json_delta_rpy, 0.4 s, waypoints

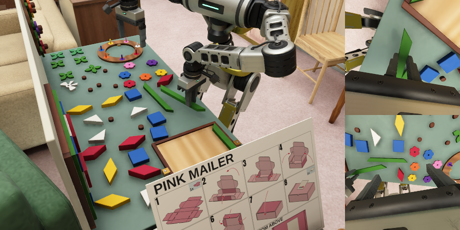R 360 -180 251, 0 0 -100, 0 -100 0, 110. L 324 95 70, 0 0 -100, 100 -1 0, 21. Base. Camera 1001 610 731, -56 -51 -65, -67 74 0

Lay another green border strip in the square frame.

{"right": {"position": {"x": -0.1, "y": 0.0, "z": -0.2}}, "left": {"position": {"x": 27.7, "y": 46.0, "z": 0.2}, "rotation": {"roll": 0.1, "pitch": -0.4, "yaw": 33.1}, "grip": 0.00}}
